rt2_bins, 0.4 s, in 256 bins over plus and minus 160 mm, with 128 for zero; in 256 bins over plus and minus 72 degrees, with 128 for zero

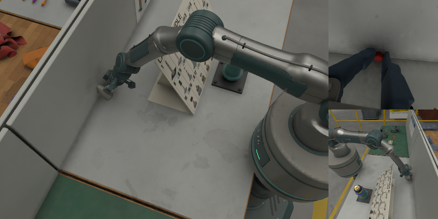R 755 -284 18, 50 1 -87, 32 92 20, 21. Base. Camera 488 360 1116, 0 -46 -89, -100 -2 1

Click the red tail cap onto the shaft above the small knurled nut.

0 123 154 129 128 128 128 207 128 128 128
